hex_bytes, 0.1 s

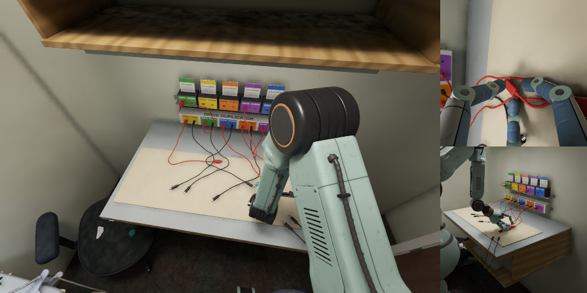R 214 705 386, 33 64 70, -43 76 -49, 27, tips 0 -22 147, 19 9 147, -18 11 147. Base. Head 8 50. Camera 1555, 0 77 64, 100 0 0

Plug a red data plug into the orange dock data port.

7F97F77F87F578D77FD01800800800800800800800800800800800800800800
